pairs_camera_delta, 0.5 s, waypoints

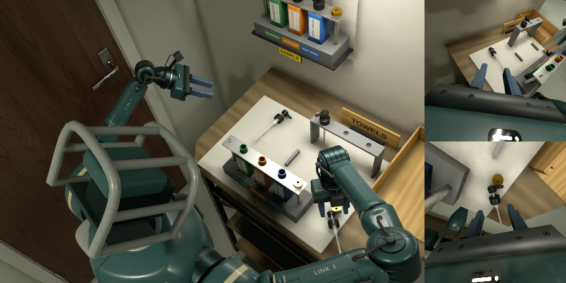R 336 191 1161, 20 70 69, 98 -16 -13, 52. L -12 -165 1339, 92 21 34, 3 81 -59, 36. Base. Camera 1203, -20 -57 -80

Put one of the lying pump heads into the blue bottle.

R: position x=+11 y=+39 z=+41 rotation rx=+0.3 ry=+0.2 rz=+0.2 | L: position x=+0 y=+0 z=+0 | base forward=+0 left=+0 turn_left=+0.0
